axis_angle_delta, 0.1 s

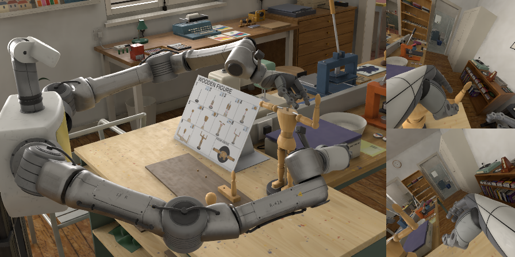R 872 -155 281, 14 91 -39, 99 -15 0, 39, tips 14 23 134, 26 78 136, 7 78 135, -11 43 71. L 855 23 365, 34 -72 -60, -88 -47 6, 18, tips 15 -27 134, 16 -75 136, 6 -47 80, -11 -43 71. Base. Camera 328 -1374 939, 12 91 -40, 99 -15 -5

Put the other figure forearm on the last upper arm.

right position: 0.0 0.0 0.0; rotation: -0.53 0.17 -0.83 0.1; thumb: 0.0 0.0 0.0; index: 0.0 0.1 -0.1; ring: 0.0 0.0 0.0
left position: -4.8 0.5 -1.6; rotation: 0.01 0.03 -1.00 2.0; gripper: 1.7; thumb: 0.0 0.0 0.0; index: 0.0 0.0 0.0; middle: 0.0 0.0 0.0; ring: 0.0 0.0 0.0
base: 0.0 0.0 0.0
